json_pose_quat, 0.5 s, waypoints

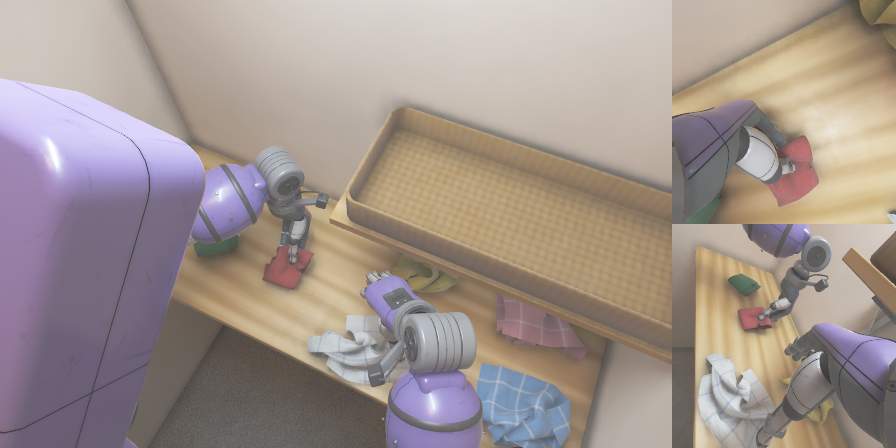R 380 -130 962, 0 0 -100, 65 76 0, 96, tips 15 -12 123, 21 106 124, 4 107 125, -13 107 122. L 468 99 840, -65 -14 -74, -73 -15 67, 4, tips 16 -38 124, 20 -58 126, 3 -56 125, -13 -51 122. Base. Camera 132 -212 1748, 42 26 -87, 44 -90 -5
{"right": {"position": [0.380, -0.130, 0.962], "rotation": [0.001, -0.344, -0.939, 0.000], "gripper": 0.096, "thumb": [0.015, -0.012, 0.123], "index": [0.021, 0.106, 0.124], "middle": [0.004, 0.107, 0.125], "ring": [-0.013, 0.107, 0.122]}, "left": {"position": [0.468, 0.099, 0.840], "rotation": [0.278, 0.726, -0.587, -0.224], "gripper": 0.004, "thumb": [0.016, -0.038, 0.124], "index": [0.020, -0.058, 0.126], "middle": [0.003, -0.056, 0.125], "ring": [-0.013, -0.051, 0.122]}, "base": [0.000, 0.000, 0.000]}

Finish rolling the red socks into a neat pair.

{"right": {"position": [0.380, -0.131, 0.963], "middle": [0.004, 0.106, 0.125]}, "left": {"position": [0.470, 0.099, 0.838], "rotation": [0.220, 0.745, -0.603, -0.179], "gripper": 0.000, "thumb": [0.015, -0.036, 0.124], "index": [0.021, -0.057, 0.126], "middle": [0.004, -0.057, 0.125], "ring": [-0.012, -0.058, 0.122]}}
